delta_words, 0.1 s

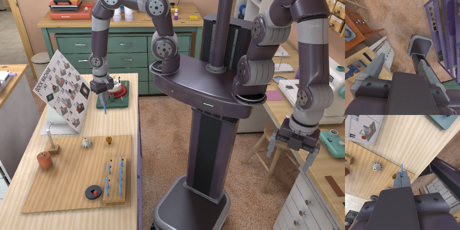R -300 740 1028, -1 100 -1, 68 1 73, 4. L 359 584 544, 0 100 0, -85 0 53, 94. Base. Camera 1738, 2 62 79, 100 -3 0

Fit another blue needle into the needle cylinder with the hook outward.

R left 14 up 6 away 67 tipaway 1 ccw 10 close 4 L right 0 tipaway 0 B500500500
